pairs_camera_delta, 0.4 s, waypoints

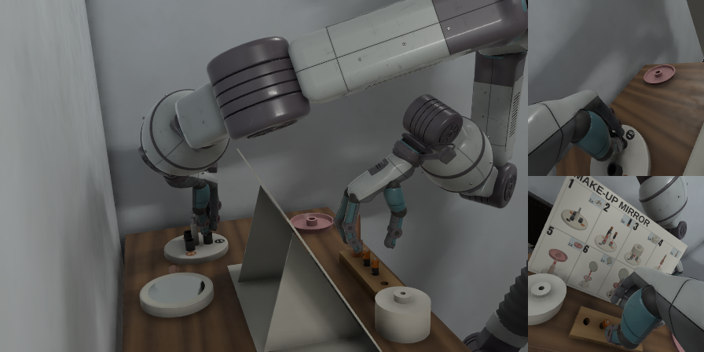R 211 124 1097, 6 96 29, -100 6 1, 44, tips 21 26 153, 34 90 155, 9 91 155. L -134 114 1316, 8 94 33, -24 34 -91, 2, tips 21 -47 153, 34 -67 154, 9 -70 154. Base. Camera 551, -6 -95 -29

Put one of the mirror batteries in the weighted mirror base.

R: grip=+1 thumb thumb_x=+0 thumb_y=+0 thumb_z=+0 index index_x=+0 index_y=+0 index_z=+0 middle middle_x=+0 middle_y=+0 middle_z=+0 | L: position x=+0 y=+2 z=+0 rotation rx=+0.0 ry=+0.5 rz=+0.1 grip=+2 thumb thumb_x=+0 thumb_y=+1 thumb_z=+0 index index_x=+0 index_y=-1 index_z=+0 middle middle_x=+0 middle_y=-1 middle_z=+0 | base forward=+0 left=+0 turn_left=+0.0
